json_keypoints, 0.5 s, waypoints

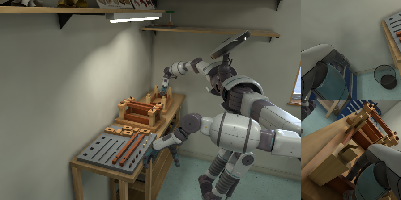R 367 -923 89, 20 -2 -98, 29 96 4, 22, tips 21 37 153, 30 79 155, 5 79 154. L 479 496 266, 0 0 -100, -100 0 0, 119, tips 22 14 152, 30 -130 154, 6 -130 154. Base. Camera 563 1358 920, -2 -93 -37, -100 2 2
{"right": {"points": [343.4, -920.2, 206.5, 361.2, -943.0, 88.2, 373.2, -902.7, 89.7], "thumb": [21.4, 36.8, 152.9], "index": [30.0, 79.2, 154.7], "middle": [5.5, 79.2, 154.1]}, "left": {"points": [478.7, 496.4, 385.7, 409.1, 496.4, 265.7, 548.1, 496.4, 265.6], "thumb": [21.5, 13.6, 151.9], "index": [29.9, -129.6, 153.6], "middle": [5.8, -130.2, 154.5]}, "base": [0.0, 0.0, 0.000]}

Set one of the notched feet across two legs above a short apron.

{"right": {"points": [362.0, -871.8, 266.2, 376.0, -907.1, 147.4, 395.6, -841.5, 149.9], "thumb": [21.4, 22.1, 152.9], "index": [30.0, 93.5, 154.7], "middle": [5.5, 94.0, 154.1]}, "left": {"points": [479.2, 496.1, 385.6, 409.6, 496.2, 265.7, 548.6, 496.2, 265.5]}, "base": [0.1, 0.1, 0.000]}
